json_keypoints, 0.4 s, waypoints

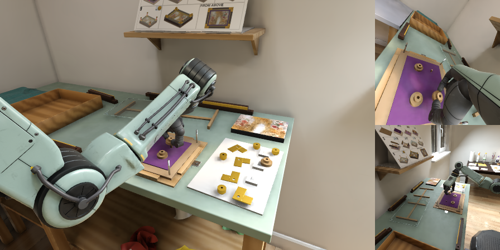R 597 24 34, 0 0 -100, 44 90 0, 14, tips 22 33 129, 23 78 130, 8 53 77, -13 51 69. Base. Camera 104 -343 411, 76 47 -46, 51 -86 -3
{"arm": {"points": [596.7, 24.3, 154.5, 589.3, 8.7, 34.5, 604.1, 38.9, 34.4], "thumb": [22.0, 33.1, 128.7], "index": [23.2, 78.3, 130.5], "middle": [8.3, 53.4, 76.9], "ring": [-13.3, 51.2, 68.8]}, "base": [0.0, 0.0, 0.000]}

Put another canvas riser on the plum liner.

{"arm": {"points": [596.2, 23.6, 150.5, 593.3, 14.4, 30.4, 602.1, 32.4, 30.5], "thumb": [21.6, 34.3, 127.7], "index": [24.2, 74.3, 128.5], "middle": [8.3, 53.1, 77.5], "ring": [-13.3, 51.1, 69.4]}}
